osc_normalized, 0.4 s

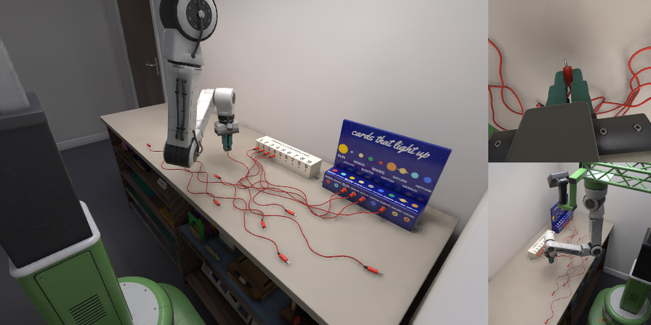R 569 183 78, 1 0 -100, 96 -29 0, 10. Base. Camera -31 -629 576, 57 66 -50, 76 -65 0

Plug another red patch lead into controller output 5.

[0.141, -0.247, 0.011, 0.005, 0.001, -0.443, 1.00, 0.000, 0.000, 0.000]
